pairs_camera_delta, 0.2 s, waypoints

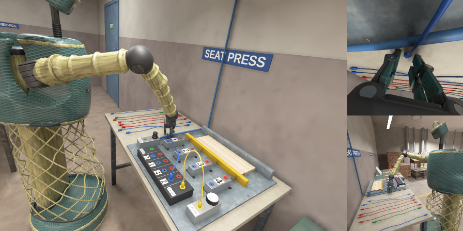R -44 119 1309, -14 54 83, -99 -9 -11, 28. Base. Camera 649, 12 -92 -38

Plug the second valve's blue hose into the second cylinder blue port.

position x=+0 y=+0 z=+1 grip=-28 | base forward=+0 left=+0 turn_left=+0.0
